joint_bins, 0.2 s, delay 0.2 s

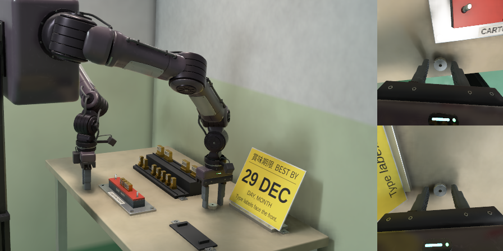R joints 75 13 -119 53 -55 6 -134, 556 -135 872, 0 0 -100, -100 -1 0, 46. L joints 64 50 -119 118 -50 -36 136, 254 189 871, 0 0 -100, -22 -97 0, 46. Torso joints 900. Base. Camera -331 -1431 1513, 50 83 -24, 86 -51 5

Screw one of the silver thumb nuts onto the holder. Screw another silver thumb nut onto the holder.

128 128 128 128 128 129 127 107 128 128 128 128 128 129 127 107 128 128 128 128
